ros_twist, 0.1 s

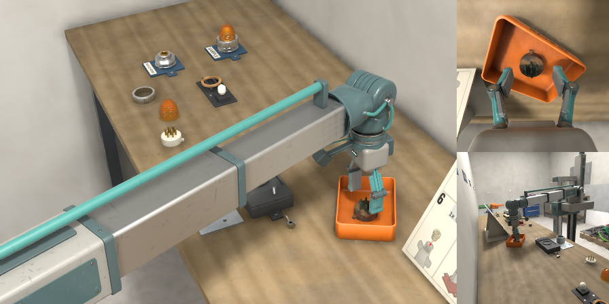R 364 -832 49, 0 0 -100, 100 0 0, 66. Base. Camera -614 -218 971, 77 -27 -57, -38 -92 -7

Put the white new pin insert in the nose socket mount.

twist: {linear: {x: 0.169, y: 0.104, z: 0.066}, angular: {x: 0.00, y: 0.00, z: 1.40}}
gripper: {position: 0.066}
cmd_vel: {linear: {x: 0.000, y: 0.000}, angular: {z: 0.00}}
